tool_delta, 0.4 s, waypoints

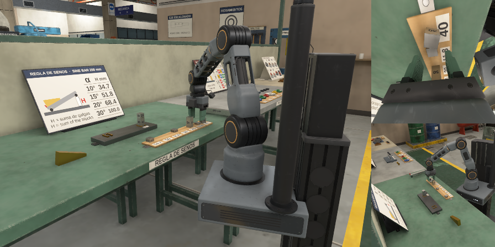R 55 317 1238, 0 100 0, 79 0 -61, 50. Base. Camera 363, 0 27 96, 100 0 0

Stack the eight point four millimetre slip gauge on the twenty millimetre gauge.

R499500523500500500490 B500500500
